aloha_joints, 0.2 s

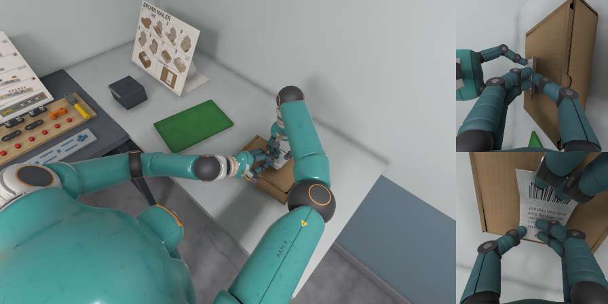R joints 96 28 -66 50 80 -98 -57, 602 -104 92, 0 -11 -99, -13 98 -11, 14, tips 0 -17 146, 12 13 145, -12 15 147. L joints 56 18 -46 112 6 -76 57, 527 -84 110, 79 -41 -46, -49 5 -87, 0, tips 0 8 146, 12 -7 147, -12 -7 147. Torso joints 476. Base. Camera 80 -233 759, 50 34 -80, 58 -81 2
[0.971, 0.311, -0.805, 1.957, 0.108, -1.333, 0.987, 0.00, 0.000, 0.008, 0.146, 0.012, -0.007, 0.147, -0.012, -0.007, 0.147, 1.678, 0.480, -1.157, 0.866, 1.399, -1.713, -0.992, 0.11, 0.000, -0.017, 0.146, 0.012, 0.013, 0.145, -0.012, 0.015, 0.147, 0.476, 0.000, 0.000, 0.000]

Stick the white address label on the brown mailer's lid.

[0.973, 0.310, -0.802, 1.956, 0.112, -1.332, 0.987, 0.00, 0.000, 0.007, 0.146, 0.012, -0.006, 0.146, -0.012, -0.008, 0.147, 1.662, 0.479, -1.160, 0.868, 1.391, -1.701, -0.992, 0.13, 0.000, -0.018, 0.145, 0.012, 0.016, 0.147, -0.012, 0.016, 0.147, 0.475, 0.000, 0.000, 0.000]
